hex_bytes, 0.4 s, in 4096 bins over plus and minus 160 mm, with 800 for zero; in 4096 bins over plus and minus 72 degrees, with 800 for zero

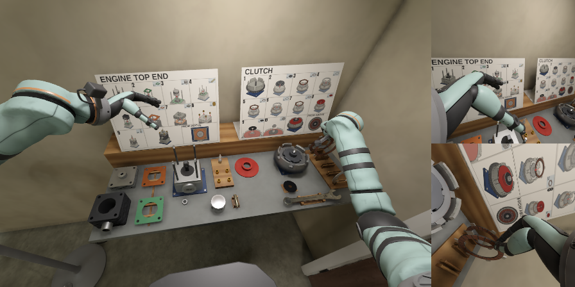R 474 472 502, 50 86 7, 0 -8 100, 0, tips 13 34 104, 14 44 105, 6 37 58. L -153 251 355, 76 62 17, 18 4 -98, 81, tips 13 10 103, 18 -89 104, 3 -89 105. Base. Camera 1447, 1 71 70, 100 -1 0

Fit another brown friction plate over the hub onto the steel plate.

7DB80155B82585B665FFF8008008008008008008008017DA800800800800800800000800800800800800800800800800800800800
